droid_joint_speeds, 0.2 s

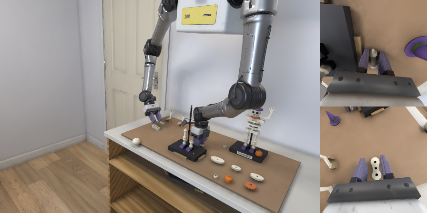R joints -16 50 -57 74 140 -36 30, 73 -290 873, 1 79 -62, 100 -1 0, 34. L joints 5 11 -106 76 2 -64 -157, -6 5 827, 0 0 -100, -99 -14 0, 25. Torso joints 765. Base. Camera 757 718 1366, -54 -78 -32, -83 56 5

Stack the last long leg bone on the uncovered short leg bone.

[-0.01, 0.00, 0.00, 0.01, 0.00, 0.01, 0.00, 0.63, 0.04, -0.01, -0.09, -0.02, 0.03, 0.02, 0.08, 0.73, -0.002, 0.000, 0.000, 0.00]
